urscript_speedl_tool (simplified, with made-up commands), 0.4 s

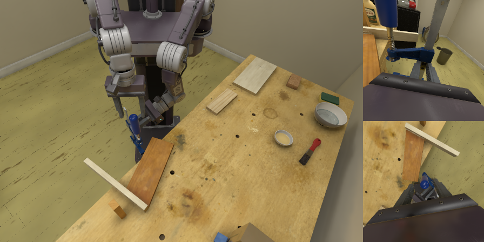R -139 533 428, 2 100 -7, -100 2 -8, 62. L -183 743 510, -77 36 -53, -56 1 83, 19. Camera 776, 5 80 60, 100 -6 0

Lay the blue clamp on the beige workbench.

right: speedl(in_tool([0.173, 0.132, -0.060, 0.06, 0.41, 0.54]), a=5)
right: rq_move(111)
left: speedl(in_tool([0.151, 0.014, -0.055, -0.20, -0.21, 0.43]), a=5)
left: rq_move(255)
